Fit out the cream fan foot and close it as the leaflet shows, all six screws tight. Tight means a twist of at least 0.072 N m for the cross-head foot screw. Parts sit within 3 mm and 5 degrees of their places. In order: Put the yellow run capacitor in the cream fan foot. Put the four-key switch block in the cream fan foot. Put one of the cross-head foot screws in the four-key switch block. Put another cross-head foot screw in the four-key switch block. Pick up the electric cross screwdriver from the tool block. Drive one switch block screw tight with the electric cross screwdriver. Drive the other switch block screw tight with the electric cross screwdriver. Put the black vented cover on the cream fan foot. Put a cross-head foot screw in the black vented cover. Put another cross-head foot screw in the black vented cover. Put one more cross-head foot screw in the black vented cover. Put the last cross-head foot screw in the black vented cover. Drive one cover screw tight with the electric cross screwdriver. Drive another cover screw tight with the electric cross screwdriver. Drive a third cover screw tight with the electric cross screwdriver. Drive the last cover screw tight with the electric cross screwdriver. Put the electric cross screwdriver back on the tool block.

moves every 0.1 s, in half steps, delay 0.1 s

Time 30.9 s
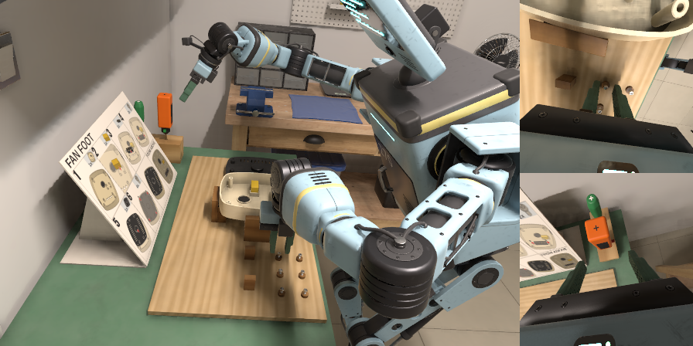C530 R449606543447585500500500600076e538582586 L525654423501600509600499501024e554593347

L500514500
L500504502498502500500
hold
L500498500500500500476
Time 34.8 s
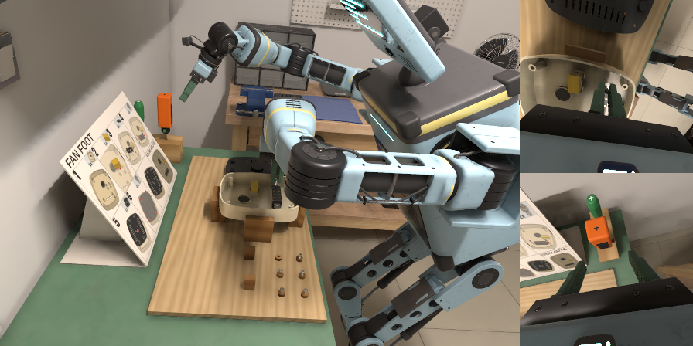C530 R449606543447585500500500600076e538582586 L524637475501600509600499500008e530583393

L500506498
L500506500
L500506500
hold
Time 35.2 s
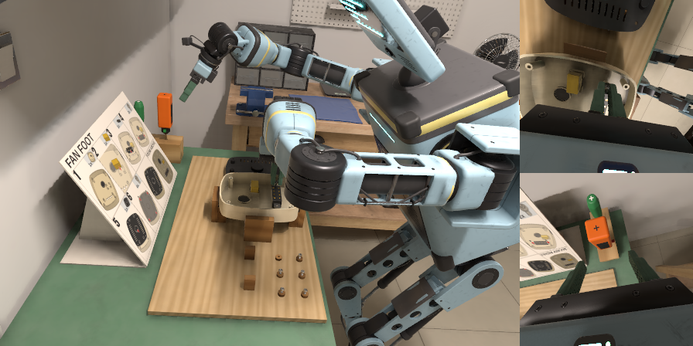C530 R449606543447585500500500600076e538582586 L524639474501600509600499500008e530584392

L500502500
hold
hold
L500506500
L500510500500500500512
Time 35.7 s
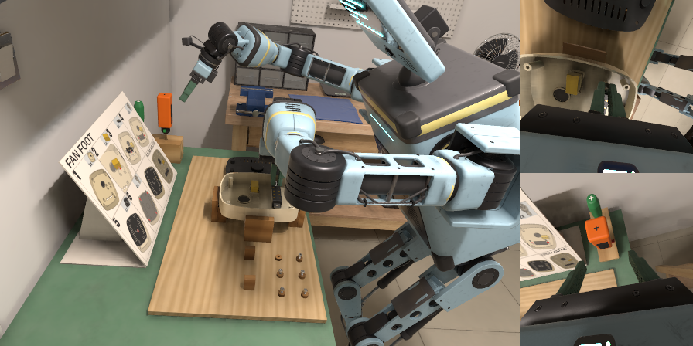C530 R449606543447585500500500600076e538582586 L524639474501600509600499500008e530584392

hold
L500502500
hold
L500496500
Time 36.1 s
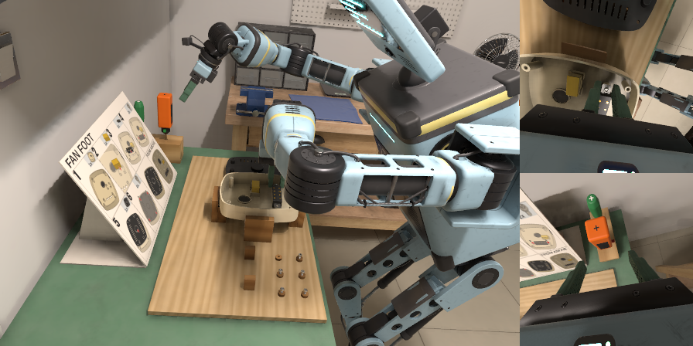C530 R449606543447585500500500600076e538582586 L524641474501600509600499500020e530585392

L500476500
L500454496
L506448478
L513456459
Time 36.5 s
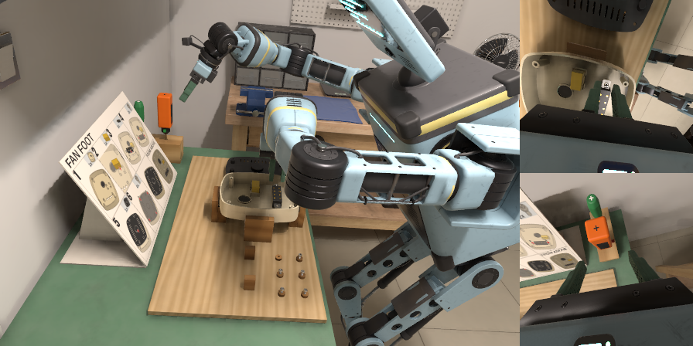C530 R449606543447585500500500600076e538582586 L524634473501600509600499500020e530582392

L519476431
L522494413500500500503
L525504404e535502408
L527504402500500498500e543502407
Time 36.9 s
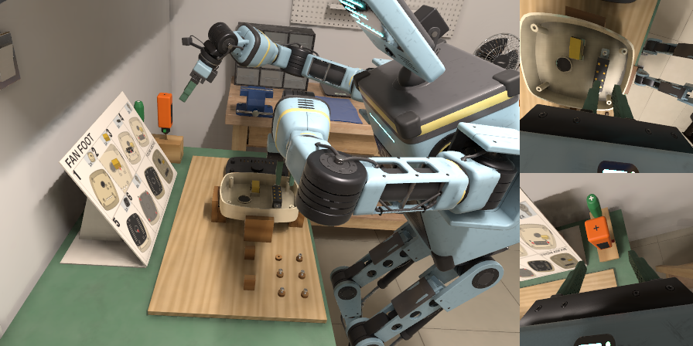C530 R449606543447585500500500600076e538582586 L528630458500600509600500500023e534580378

L527504402e551502407
L525508404
L523524409
L522546419
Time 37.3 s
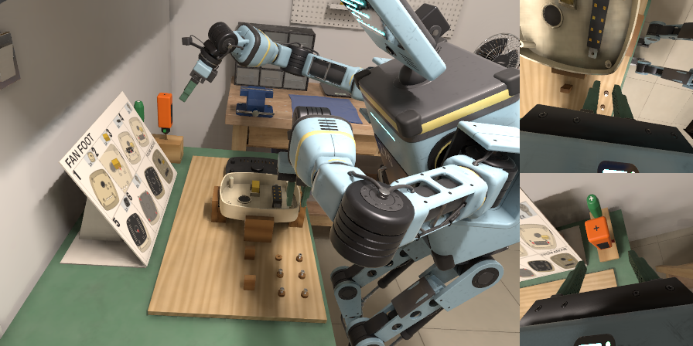C530 R449606543447585500500500600076e539581586 L534631436501600510600499500023e545580357

L517564433
L514574447
L508564467
L505550480
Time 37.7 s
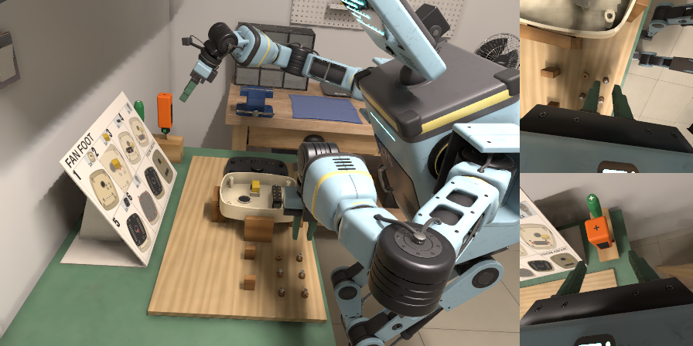C530 R449606543447585500500500600076e539581586 L537645423501600510600499500023e557588344

L503530492e506506496
L500512498
L498502500
hold
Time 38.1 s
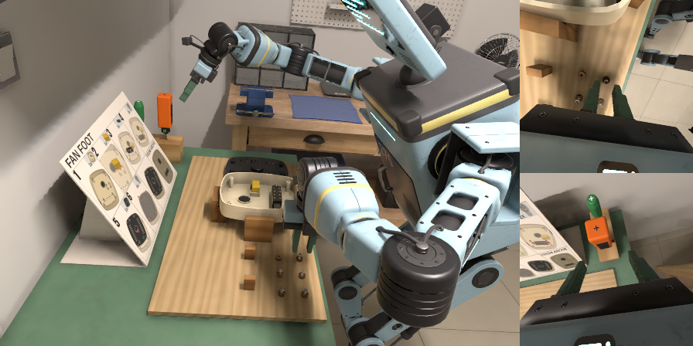C530 R449606543447585500500500600076e539581586 L538651421501600510600499500023e559591342

hold
L500512500498498500500
L500526498
L500530498
L500524498
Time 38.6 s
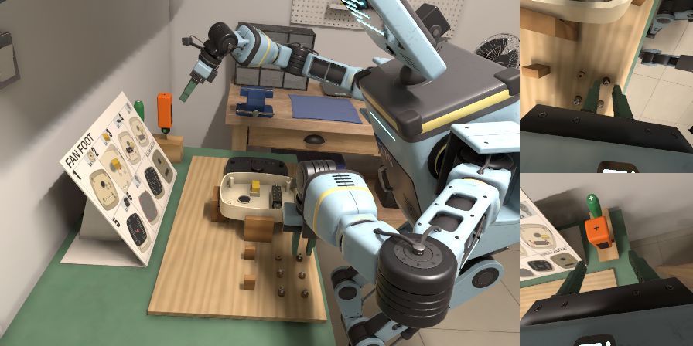C530 R449606543447585500500500600076e539581586 L538653421501600509600499501023e559592343

L500514500
L500504500
hold
L500500500500500498477
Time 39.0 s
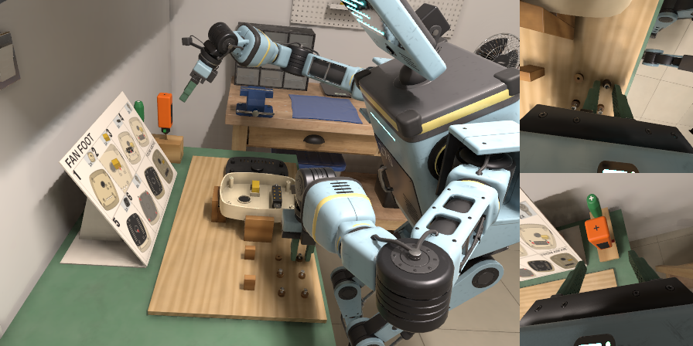C530 R449606543447585500500500600076e539581586 L538657421501600509600499501023e559594343

L500500500
L500500500500500500500
hold
hold
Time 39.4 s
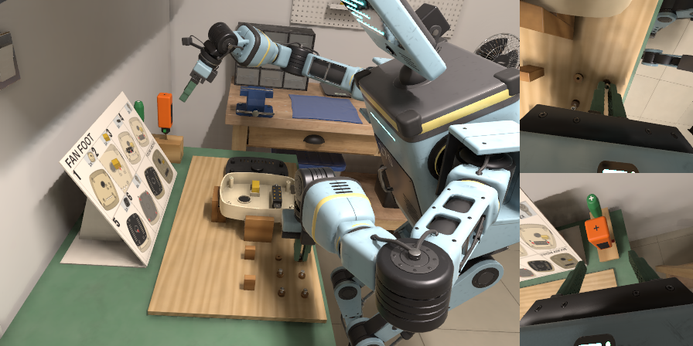C530 R449606543447585500500500600076e538581586 L538657421502600509600498501008e559594343

hold
L498470502
L497438508
L493414518
L488404529e470448524
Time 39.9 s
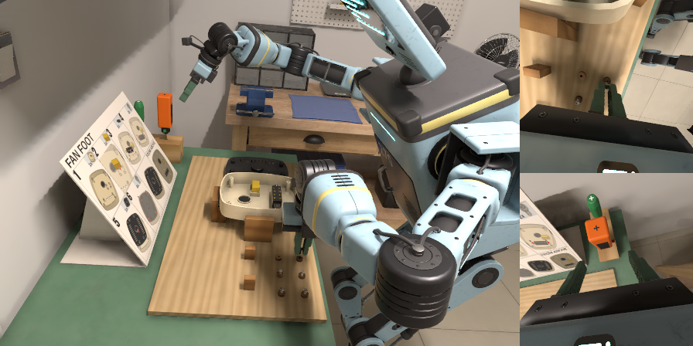C530 R449606543447585500500500600076e538581586 L537650422502600509600498501008e558591343

L479406543
L472422558
L462454577
L455486589
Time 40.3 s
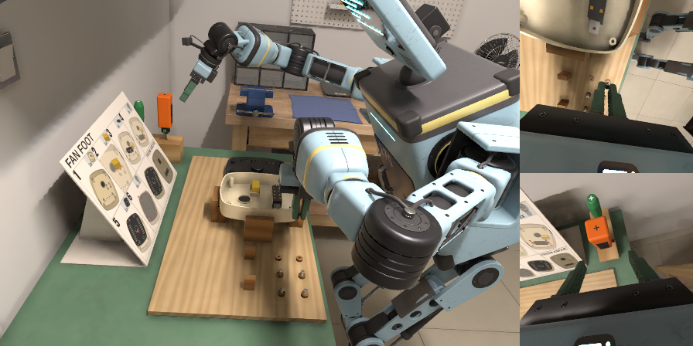C530 R449606543447585500500500600076e538581586 L533631431502600509600498501008e550581351

L460508583e448496578
L467522568
L479534539
L493542512
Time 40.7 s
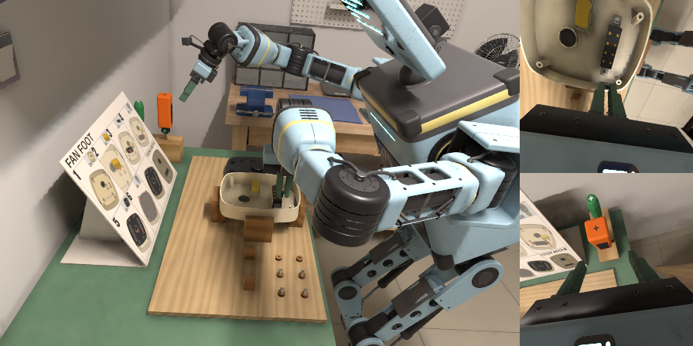C530 R449606543447585500500500600076e538581586 L525631448502600508600498501008e538580368

L500530500
L502516498
hold
hold
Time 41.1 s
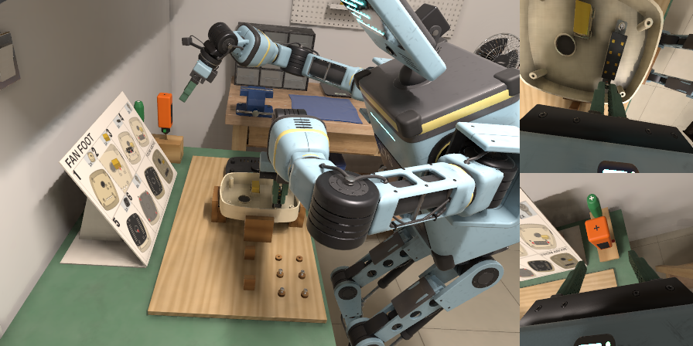C530 R449606543447585500500500600076e538581586 L524637450502600509600498501008e537584369

hold
L500502498
L500504498
L500504498
L500504498
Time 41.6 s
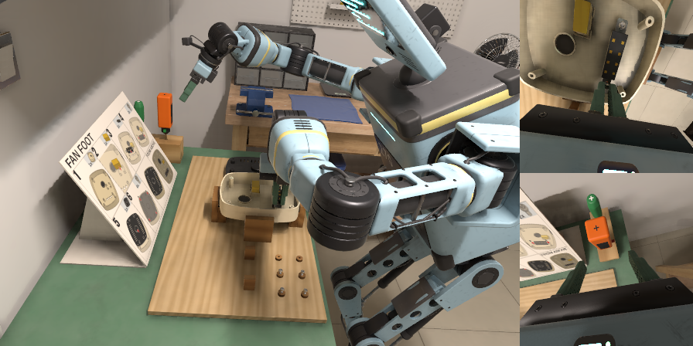C530 R449606543447585500500500600076e538581586 L524638449502600509600498501008e538584369

L500506500
L500508500
hold
hold
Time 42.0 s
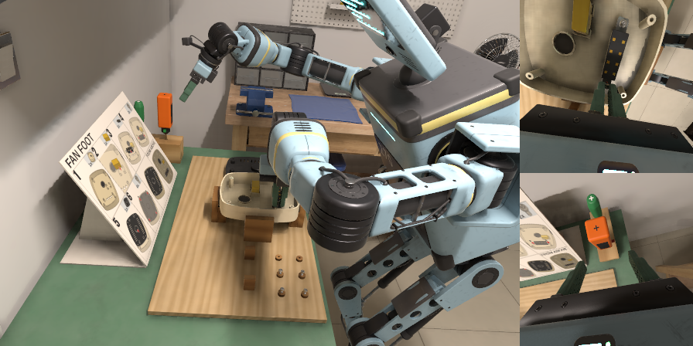C530 R449606543447585500500500600076e538581586 L524639449502600509600498501008e538585369

hold
R480514499 L500506500
R456530495500498502500 L500510500500500500512
R442544494500496502500 L498508500
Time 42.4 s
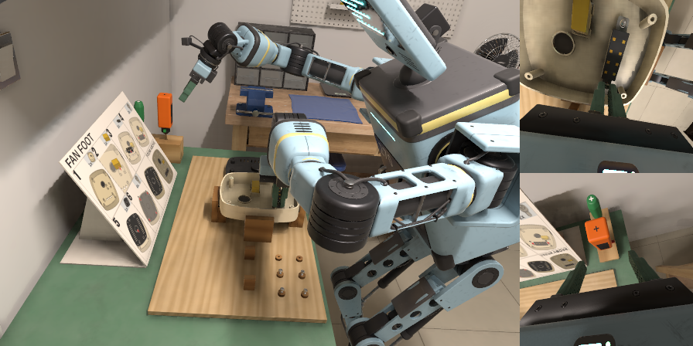C530 R447607543447585500500500600076e538582585 L524639449502600509600498501008e538585369

R438546493500496502493 L498498500
R452544496 L500476500
R466538498500500502489 L500454498
R474536500 L498448494506500500500
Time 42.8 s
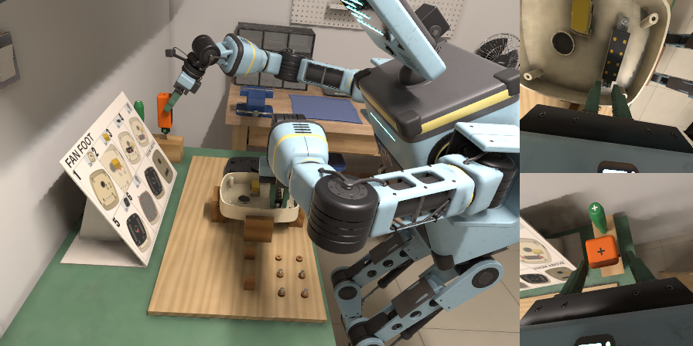C530 R435616542447585498497501600069e532585577 L524638449502600509600498501020e538584369

R478534500 L497454490512500499504
R488522501 L493470483522500500500
R496510500502500500460 L491484479530500500505
R500500500502500500460 L492492477534500500500
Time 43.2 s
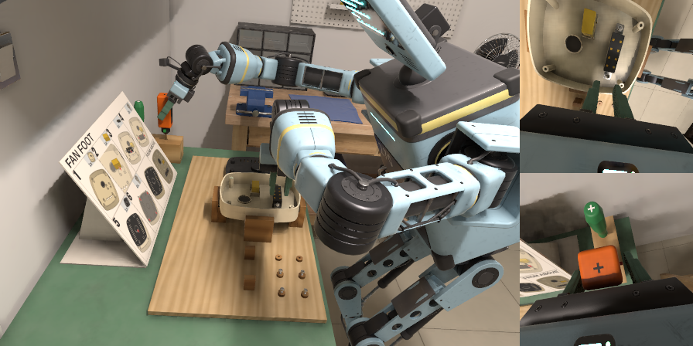C530 R431623542446584498498501600055e530588574 L523629447502598521600498501027e543584359

R500498498500500500460 L492492477534500500500
R500498502500500500490 L492492477534500500500e550522444
R500498502500500500490 L492490477534500500505
R500498500500500500490 L492490475534500500500
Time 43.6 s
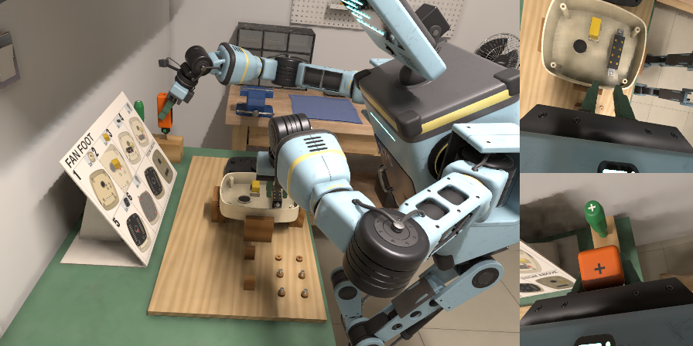C530 R431623541446584498497500600042e530588574 L521627442501591542600498501027e551588349

L492492475534500498500
L492492475534500498500
L490490473534500500505
L490488473534500500500
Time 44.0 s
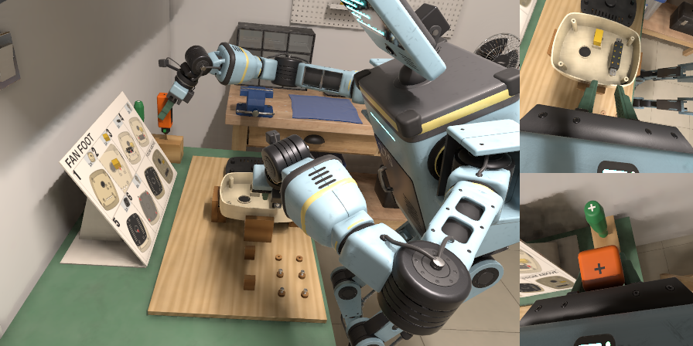C530 R430623541446584498497500600042e530588573 L519625437502577564600498500032e563594340

L492488473534498500503
L492488475534498500500
L492490475532500500500
L495494484520500501500
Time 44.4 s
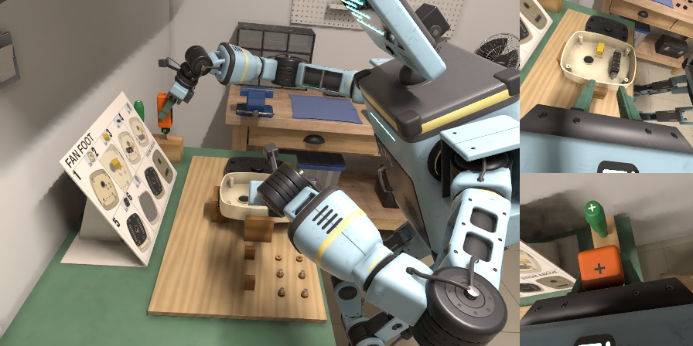C530 R430623541446584498497500600042e530588573 L517622431500558581600498501040e573599334

hold
hold
hold
L500500500
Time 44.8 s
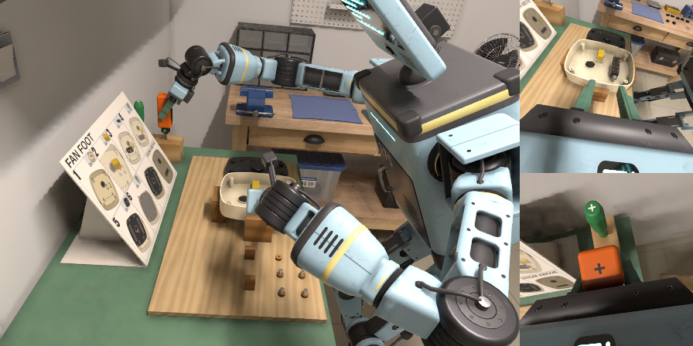C530 R430623541446584498497500600042e530588573 L516621429500551586600499501040e576601333

hold
R502498502
hold
hold
R500470500
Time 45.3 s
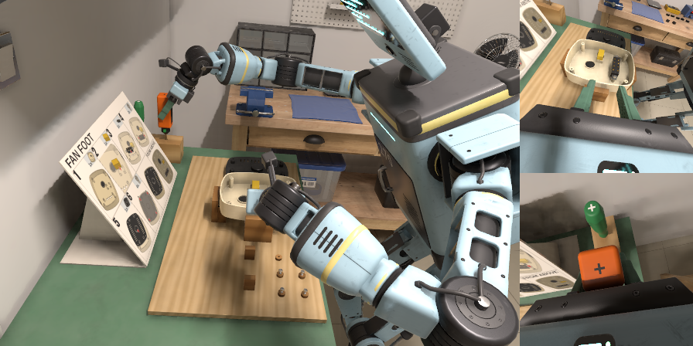C530 R430623542446584498497501600042e530588574 L516621429500551586600499501040e576601333

R500442500
R500422498
R502420498
R504418494
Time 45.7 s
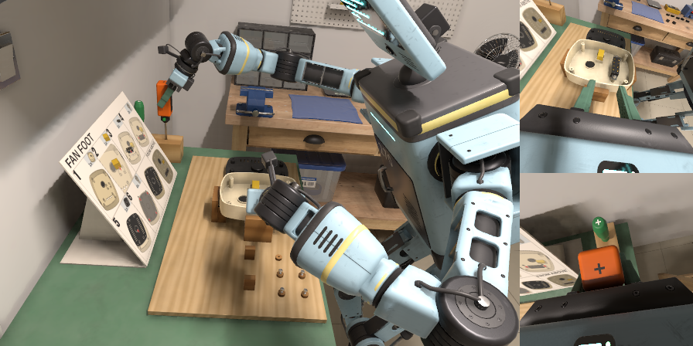C530 R430611542446584499497500600042e529584573 L516621429500551586600499501040e576601333

R511420487500496500500
R535444460500484500500
R559472432500472500500
R572488419500468500500
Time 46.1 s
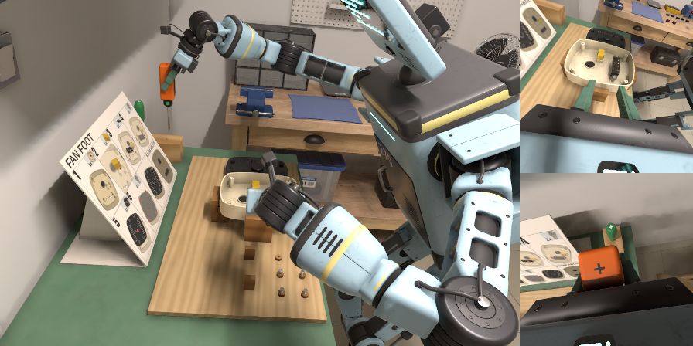C530 R436598536447584494489500599042e529577572 L516621429500551586600499501040e576601333

R576490417500466500500
R576492415500466500500
R576492415500466498500e507498511
R579492414500466498500e504494504
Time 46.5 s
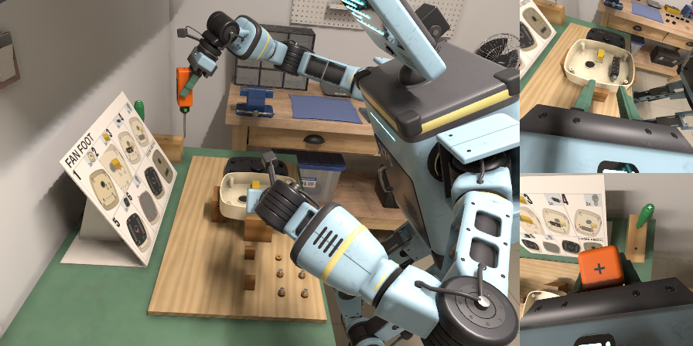C530 R452596518449584482465499594042e532578577 L516621429500551586600499501040e576601333

R578492416500466500500
R578490416498466500500
R579494414500466498500
R579492414500466498500
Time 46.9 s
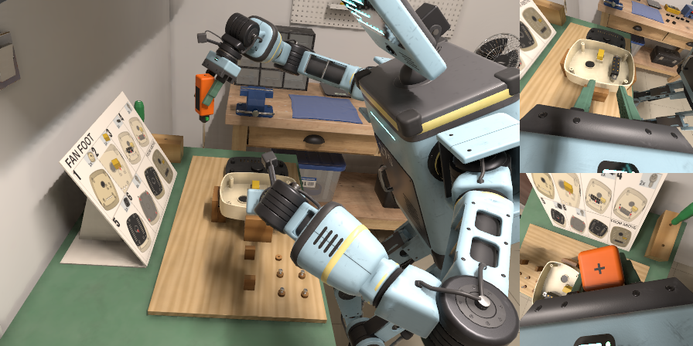C530 R469594500455584470443499582042e532578577 L516621429500551586600499501040e576601333

R579492414500466500500
R578492417500466500500
R580490418500466500500
R580490416500466498500e483490465
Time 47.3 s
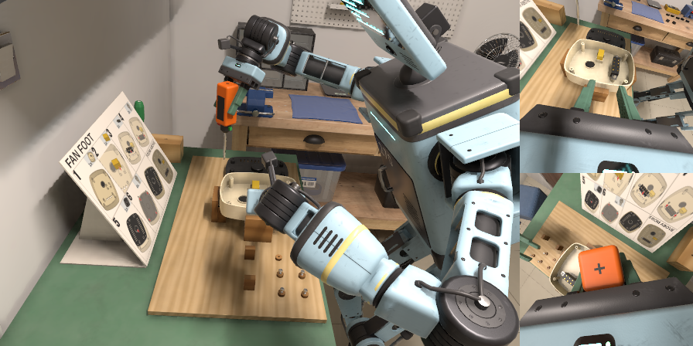C530 R487593482464585460424498565042e529577572 L516621429500551586600499501040e576601333

R578490417500466498500e481488457
R578490417500466500500e481486453
R580488418498466500500
R580492420500466500500
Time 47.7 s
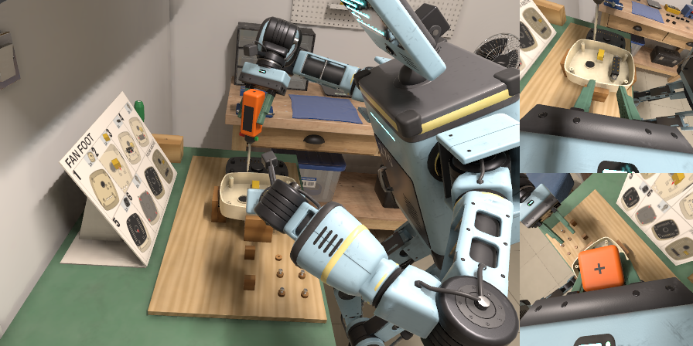C530 R504591464476585453410498544042e525574562 L516621429500551586600499501040e576601333

R578492419500468500500
R567504433500472500500
R550518450500478500500
R526532474
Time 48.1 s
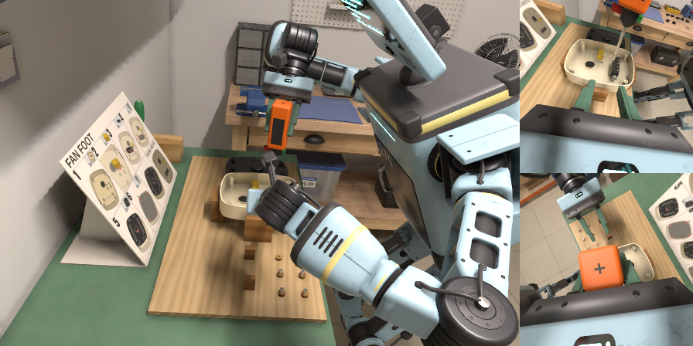C530 R520591448487585449403498522042e522573549 L516621429500551586600499501040e576601333

R509538491
R502528500
R500512502
hold
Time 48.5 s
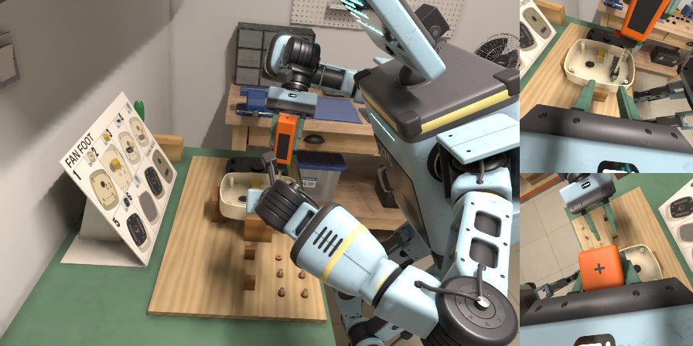C530 R522598446488585449402499520042e521577547 L516621429500551586600499501040e576601333

R500500502500498500500
hold
R500498500
hold
